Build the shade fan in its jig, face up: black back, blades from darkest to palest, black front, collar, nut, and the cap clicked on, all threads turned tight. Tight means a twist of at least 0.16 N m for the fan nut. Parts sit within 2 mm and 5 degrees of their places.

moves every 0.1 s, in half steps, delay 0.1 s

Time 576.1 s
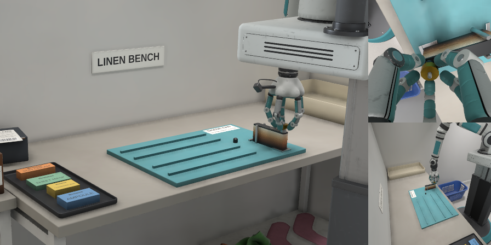C515 R580622702500600499540501592033t500475646i523493646m515520646r486520647l477493647e581464666

R500498497501400502500
R500498497501400502500
R502498499500398500500
R502498499502398499500
R499498498500404500500
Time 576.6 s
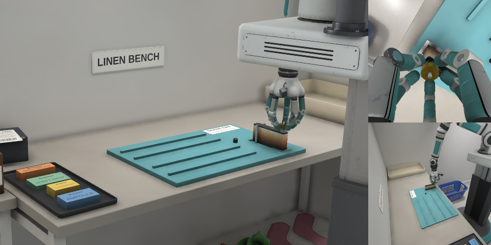C515 R580622702500600499456500590033t500475646i523493646m515520646r486520647l477493647e581464666

R499498498500440500500
R500498497
hold
hold
Rt500501500i499500500m499499500r501498500l502500500
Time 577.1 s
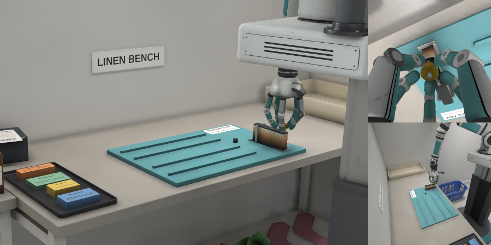C515 R580622702500600500421500561033t500475646i523493646m515520646r486520647l477493647e580464666

Rt500504500i496501500m497497500r503496500l505501500
Rr503496500
Rt500504500i496501500m497496500r503496500l505502500
Rt500505500i495501500m498496500l505502500
Rt500499500i495501500m498496500r500499499l503501500
Rt500502499i497501499m498497499r503496498l504501498
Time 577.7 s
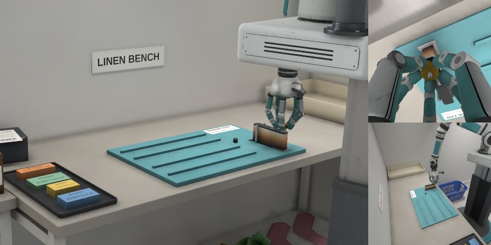C515 R580621702500600500421500562025t500479647i519494648m512516647r488517647l482494648e580464666

Rt500507496i491503495m495492495r507490494l510503494
Rt500511494i487505491m492488491r510486491l515505490
Rt500508496i489504494m493491494r508489494l512504493
Ri490504494r507489494
hold
R500498497500506500500
